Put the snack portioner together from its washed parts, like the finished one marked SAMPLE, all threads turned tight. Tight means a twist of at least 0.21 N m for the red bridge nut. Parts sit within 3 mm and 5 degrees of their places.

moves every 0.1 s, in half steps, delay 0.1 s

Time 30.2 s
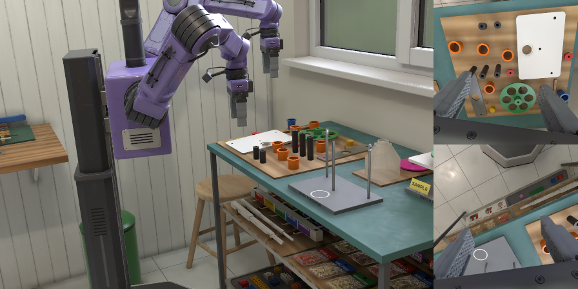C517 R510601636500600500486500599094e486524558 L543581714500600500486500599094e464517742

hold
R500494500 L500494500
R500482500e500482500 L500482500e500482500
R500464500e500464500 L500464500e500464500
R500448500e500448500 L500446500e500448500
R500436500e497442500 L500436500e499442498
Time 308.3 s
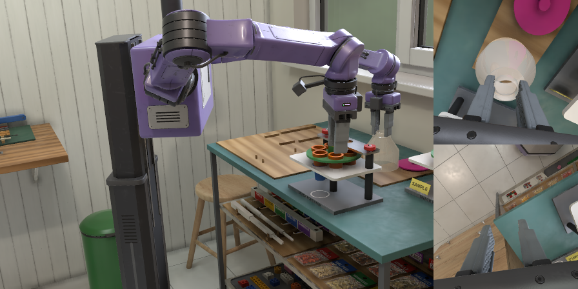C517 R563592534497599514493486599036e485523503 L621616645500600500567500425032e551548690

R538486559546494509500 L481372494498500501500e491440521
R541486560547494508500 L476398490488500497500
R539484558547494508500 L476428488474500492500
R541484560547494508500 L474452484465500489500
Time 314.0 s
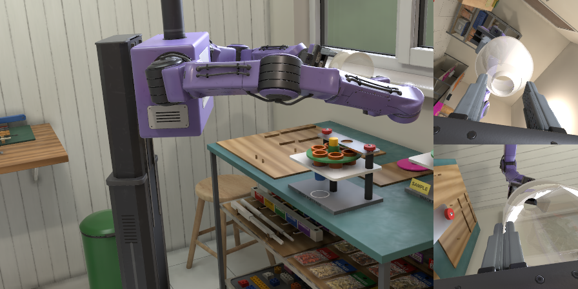C517 R589575608468501595500400501003e530549531 L580562631533500406536408513051e512568751

R498500501496500498500 L476508589516500505500
R498502501488500497500 L481512576529502509500
R498506501477500492500 L486516567539502513500
R500508503467500489500 L492522567543500516500
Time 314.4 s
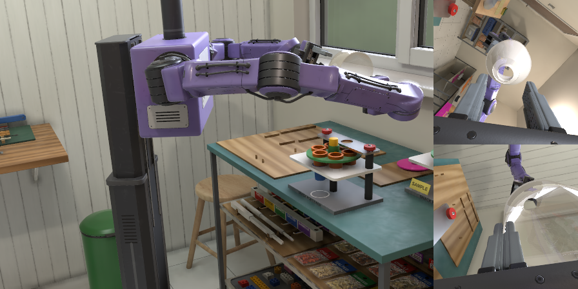C517 R589576608468509594497400509003e530547531 L576564646532518407542409497051e501559757

R498510504461500487500 L492524575547500518500
R498510504457500484500 L491524580549498516500
R498510504454500484500 L491522583549498516500
R498510501454500484500 L491522583549498516500
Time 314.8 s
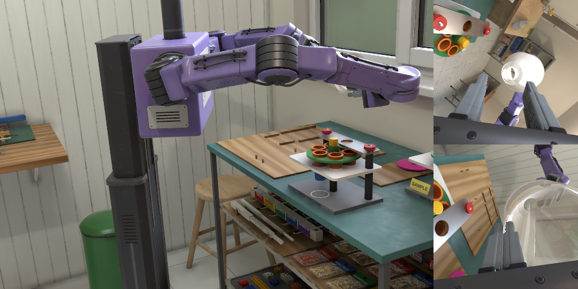C517 R588577609469532590490405530003e529537532 L575567658530542414549416476051e495554759

R500510500454500484500 L491522583547500518500
R500510500454500484500 L489522584547500518500
R502510499454500484500 L489522584547502518500
R502508499455500486500 L488520583548502515500
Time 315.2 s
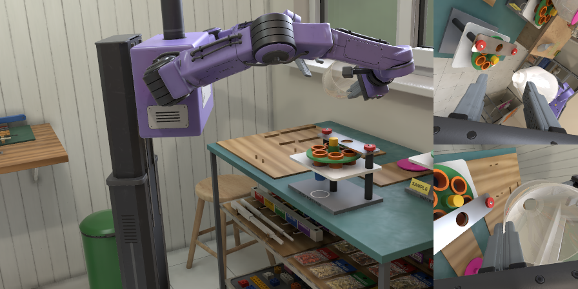C517 R588579609474558577481418555003e527527536 L573571672525566429557431455051e493552759

R500508497455500486500 L488518583548502515500
R500508497455498486500 L488518583549500516500
R502508496454500484500 L488518585549500516500
R502506496454500484500 L488518585549500516500
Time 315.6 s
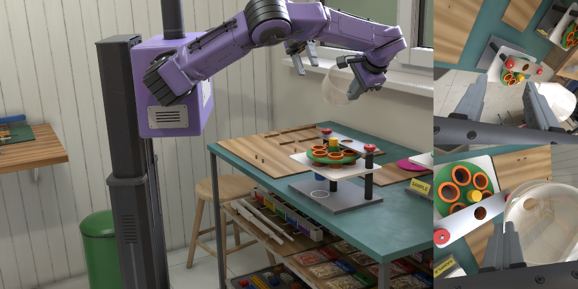C517 R589581608480580556474440576003e525518543 L571575688517587454563455437051e495552759

R501506494454500484500 L488516585547502518500
R503506493454500484500 L488516585547502518500
R503506493455500486500 L487514584547502518500
R503504493455500486500 L487514584549502516500
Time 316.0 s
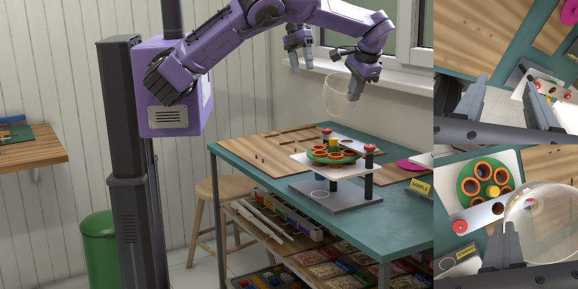C517 R589582608487593536470462588003e523510553 L569577701508597476566476429051e499553758

R504504492455500486500 L486512577543502516500
R504502492454498484500 L490510564537502513500
R510510493459498485500 L493506542524502510500
R516522495465500486500 L496504522514500505500
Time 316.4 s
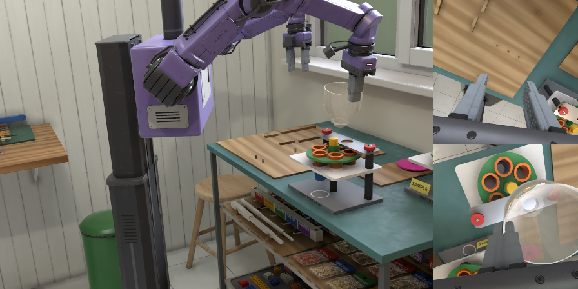C517 R590584606497600508467492594003e520505564 L567579713500600498567499425051e501553757

R520538498477500489500e510512537
R519550496
R512548496
R508532497499500498500
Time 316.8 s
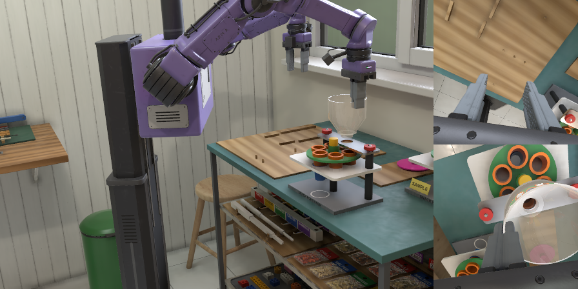C517 R593590606501600500467500595003e522508569 L567579714500600500567500426051e501553757

hold
hold
hold
hold
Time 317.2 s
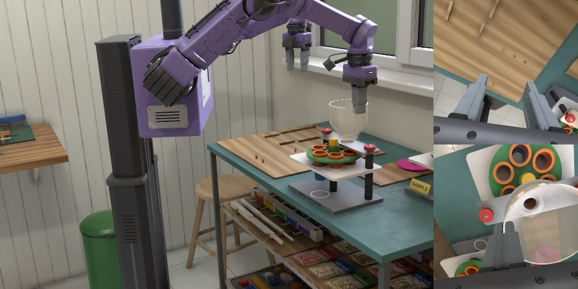C517 R593592606501600500467501595003e523508570 L567579714500600500567500426051e501553757

R500502500
R500498500
R500494500
R500496500504500502500
R500500497510500503500
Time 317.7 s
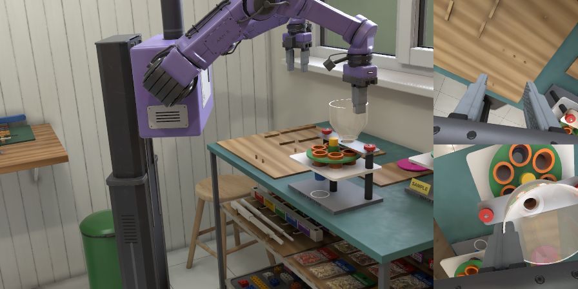C517 R593591606501600500467501595003e523508570 L567579714500600500567500426051e501553757

R501506494514500505500
R500508493515500504500
R500510493516500505500
R500510493516500505500
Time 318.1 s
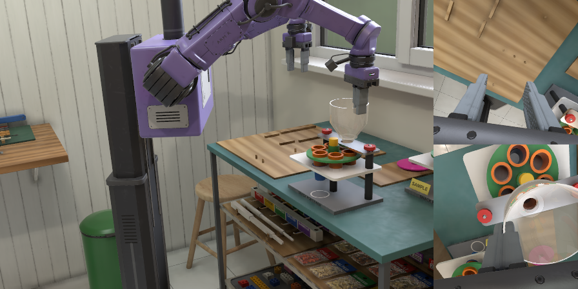C517 R594592605498600508467492594003e524509565 L567579714500600500567500426051e501553757

R501508494
R503506493
R503504493
R501504492
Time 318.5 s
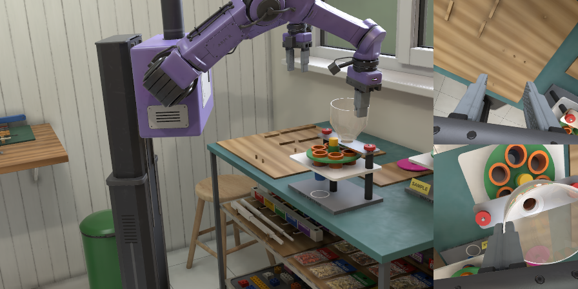C517 R594594604496599513468487594003e525511562 L567579714500600500567500426051e501553757

R501504494497500500500
R500504500494500499500
R500502503492500496500
R499500506490500497500
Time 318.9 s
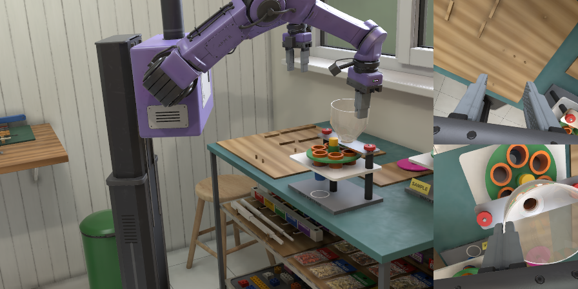C517 R594594604497599511467488594003e525511563 L567579714500600500567500426051e501553757

R497500507489500495500
R499502508489500495500
R497502510489502495500
R497500510489502495500
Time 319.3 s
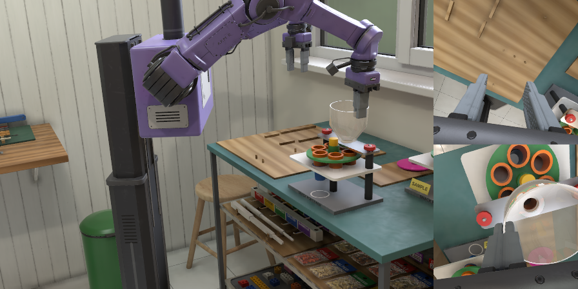C517 R593595605499600505467495594003e524510567 L567579714500600500567500426051e501553757

R497500510489500495500
R497502507492500496500
R498506504496500498513
hold
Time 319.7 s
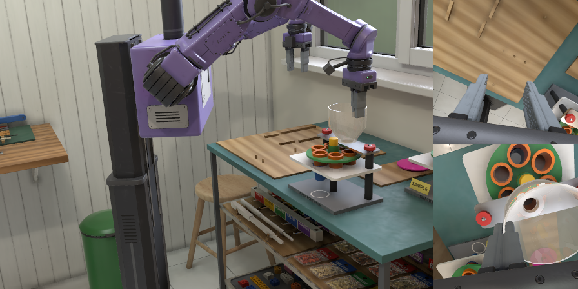C517 R593595606501600500468500595004e523509570 L567579714500600500567500426051e501553757

R500504500
hold
hold
hold
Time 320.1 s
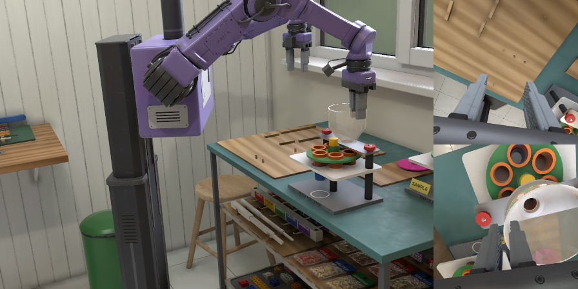C517 R593595606501600500468500595016e523509570 L567579714500600500567500426051e501553757

R499474498
R497452492
R484440465500506500500
R468448429498512501500
R456466398498516501500
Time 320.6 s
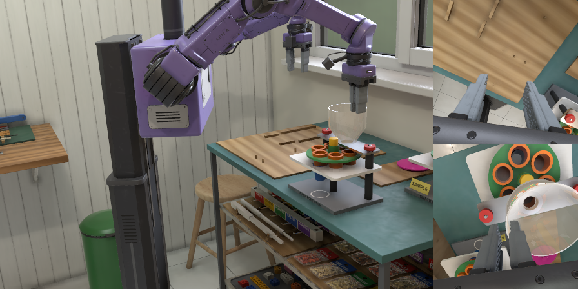C517 R592588604501600500469500595016e519504567 L567579714500600500567500426051e501553757

R449486382500518500500e446456425
R444498375501520502500e445462421
R442504372501520502500e444468422
R442504372500520503500e443474428
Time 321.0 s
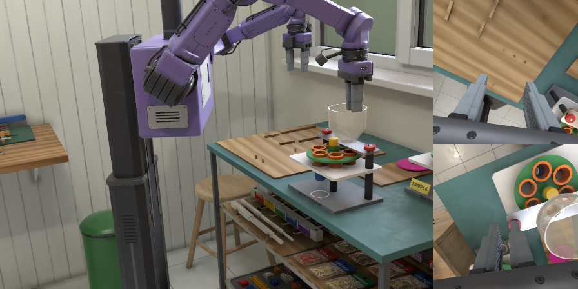C517 R583586584501600500479500598016e510497554 L567579714500600500567500426051e501553757

R443506373498520501500e441478432
R445506372498520501500
R445506372498520501500
R445506372500522503500
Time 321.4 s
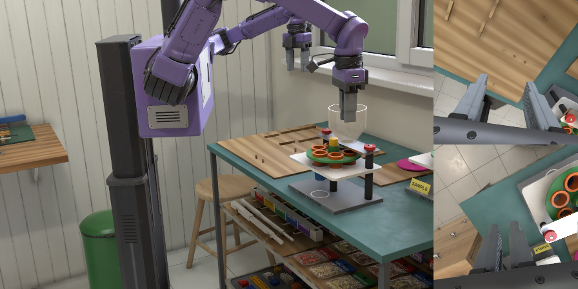C517 R574586563501600500491500600016e500493543 L567579714500600500567500426051e501553757

R443508373500524503500
R444516375500522503500
R446524381498518501500e452506448
R456528398498514501500
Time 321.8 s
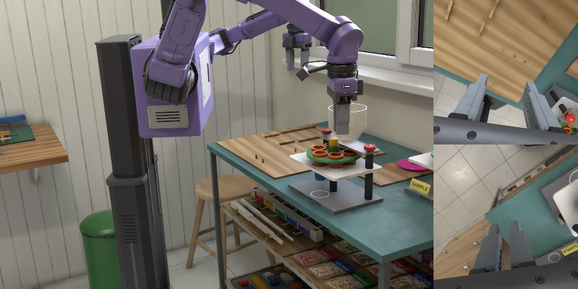C517 R565588541500600500504500600016e490493534 L567579714500600500567500426051e501553757

R467528423498510501500
R480520452
R489510478498504501500
hold
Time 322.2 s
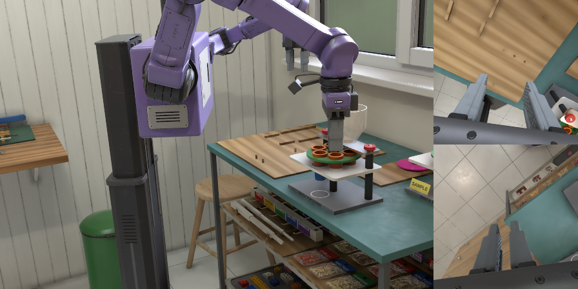C517 R560592529500600500509500600016e487495529 L567579714500600500567500426051e501553757

hold
hold
hold
B500500497
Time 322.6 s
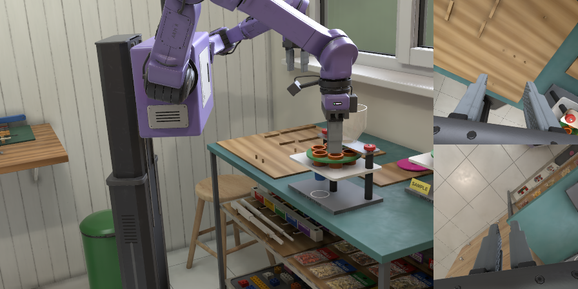C517 R559592529500600500510500599016e487494529 L567579714500600500567500426051e501553757

B500500489
B499500476
L500498497 B499500463
R499500496 B499500452
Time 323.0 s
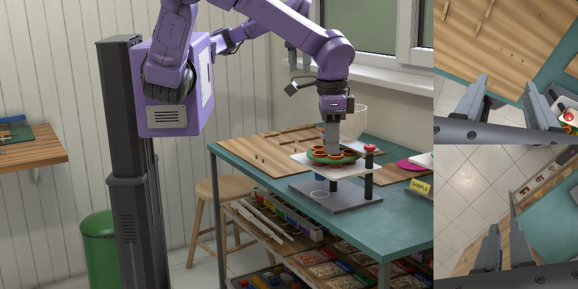C517 R554592524500600500515500599016e481494528 L571579709500600500563500423051e509553754

B499500444
R498500497 L500500497500502500500 B499500436
B499500429
R497500500 B498500425
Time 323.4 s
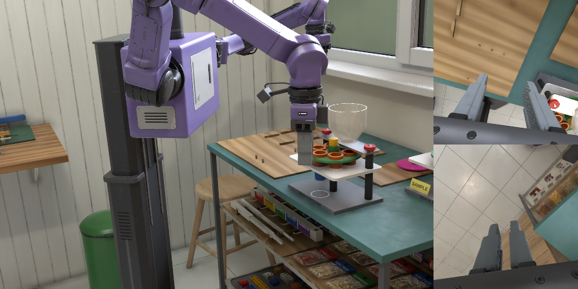C517 R534592508500600500532500595016e461494525 L583579687500600500548500413051e531553742

L500500497 B498500423
B498500423
B499500424
B499500429
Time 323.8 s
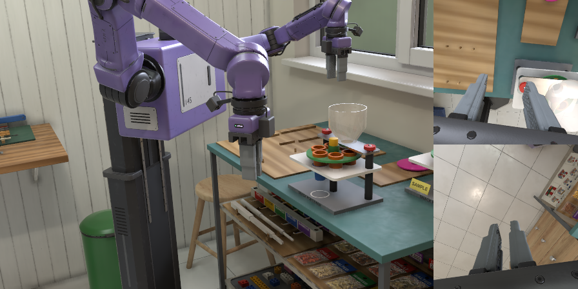C517 R503592493500600500553500585016e436494526 L592579656500600500527500404051e555553721

B499500435
L500498503 B498500443
B498500452
B499500463
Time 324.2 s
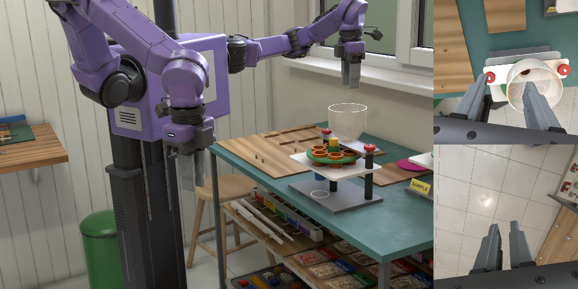C517 R476592487500600500568500573016e418494531 L594579630500600500508500400051e569553702

R501500502 L500500503 B500500475
R506500501 B500500487
L502502503
hold
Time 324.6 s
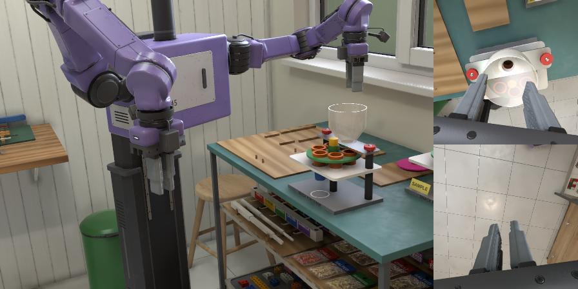C517 R467592486500600500573500569016e413494533 L594579621500600500501500400051e572553697

hold
hold
hold
L503502500500498500489
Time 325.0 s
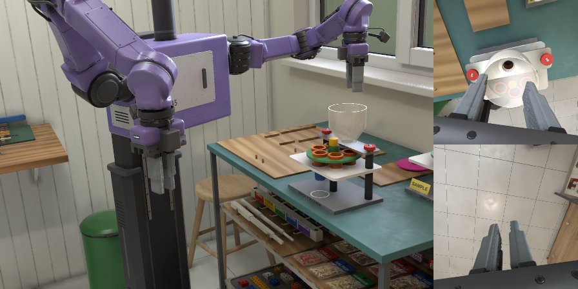C517 R468592486500600500572500569016e413494533 L594579621500600500502500400051e572553697

L516512508500490500500
L531526519500482500500
L552542531500470500500
L569554541500460500500
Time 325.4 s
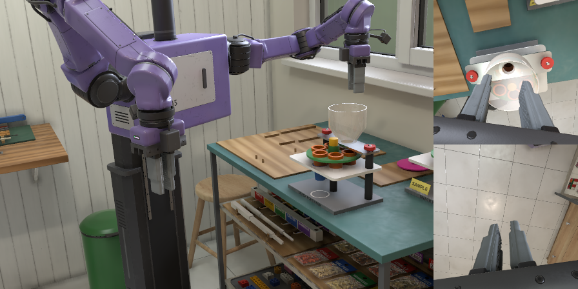C517 R468592486500600500572500569016e413494533 L597581623500600500508500400040e571553699

L580562546500454500500
L582564549500452500500
L582564549502450499500
L582564549500450497500
